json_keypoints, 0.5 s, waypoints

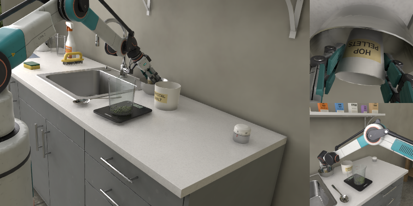R 935 311 74, 62 -16 -77, 26 97 0, 67. Camera -135 -877 514, 64 69 -34, 75 -65 7
{"arm": {"points": [860.6, 330.5, 165.9, 924.1, 268.9, 73.9, 946.5, 352.8, 74.2]}}

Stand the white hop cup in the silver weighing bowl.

{"arm": {"points": [860.3, 330.2, 148.3, 925.0, 274.0, 56.1, 944.5, 347.2, 56.3]}}
